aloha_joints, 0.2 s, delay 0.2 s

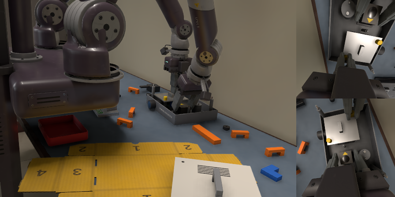R joints -5 20 52 86 60 32 -134, 418 -55 41, 3 47 -88, 100 -9 -1, 50. L joints -17 34 28 84 0 34 -78, 468 60 57, 0 0 -100, -100 9 0, 12. Torso joints 579. Base. Camera -152 -794 360, 48 82 -31, 87 -49 6
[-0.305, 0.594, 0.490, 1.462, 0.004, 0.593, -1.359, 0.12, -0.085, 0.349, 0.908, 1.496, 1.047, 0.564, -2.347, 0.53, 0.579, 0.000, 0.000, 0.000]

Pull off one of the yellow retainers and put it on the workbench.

[-0.305, 0.595, 0.490, 1.460, 0.003, 0.592, -1.359, 0.00, -0.088, 0.353, 0.918, 1.487, 1.059, 0.559, -2.358, 0.53, 0.579, 0.000, 0.000, 0.000]
